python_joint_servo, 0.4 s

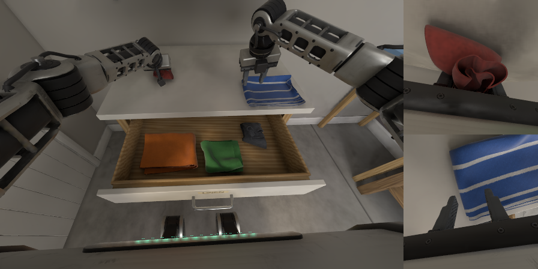R joints 79 31 -73 75 -117 95 41, 580 -220 865, 20 -16 -97, -4 -99 15, 48. L joints 80 8 -94 32 60 -40 -136, 756 153 819, 71 3 -70, -5 100 -1, 41. Torso joints 323. Base. Head -3 54. Camera 113 -4 1186, 58 -3 -81, -5 -100 0
right.servo_j([1.373, 0.547, -1.272, 1.307, -2.045, 1.659, 0.712])
right.gripper.move(0.048)
left.servo_j([1.395, 0.142, -1.648, 0.561, 1.042, -0.705, -2.378])
left.gripper.move(0.041)
torso.move(0.323)
base.move(0.000, 0.000, 0.000)
head.move(-0.051, 0.950)

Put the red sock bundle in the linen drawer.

left.servo_j([1.394, 0.141, -1.648, 0.561, 1.041, -0.704, -2.377])
left.gripper.move(0.036)
head.move(-0.052, 0.949)
